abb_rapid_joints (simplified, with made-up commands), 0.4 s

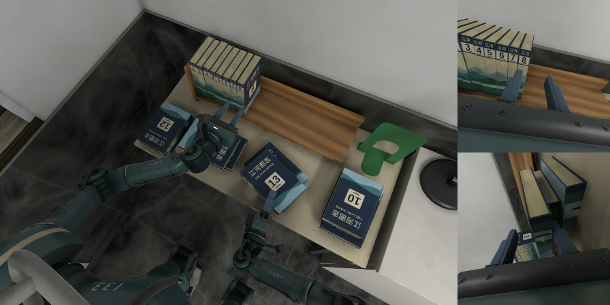R joints 52 28 -116 101 -43 -86 29, 468 -87 834, 99 9 -10, -10 -1 -100, 56. L joints 36 27 -51 101 -22 -57 -114, 625 131 981, 98 0 -20, 0 -100 -1, 39. Torso joints 418. Base. Camera 262 -112 1695, 30 24 -92, 49 -87 -7
T_ROB_R: MoveAbsJ [52.4,28.3,-115.9,101.3,-43.4,-86.5,29.2], v10, fine, tool0;
T_ROB_R: g_MoveTo 55.8;
T_ROB_L: MoveAbsJ [36.1,26.7,-51.1,100.8,-22.1,-57.1,-114.2], v10, fine, tool0;
T_ROB_L: g_MoveTo 38.8;
Set_torso [417.8];
Set_base [0.0,0.0,0.0];

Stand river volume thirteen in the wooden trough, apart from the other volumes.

T_ROB_R: MoveAbsJ [52.4,28.4,-115.9,101.4,-43.3,-86.5,29.1], v10, fine, tool0;
T_ROB_R: g_MoveTo 2.6;
Set_base [0.0,-0.1,0.0];
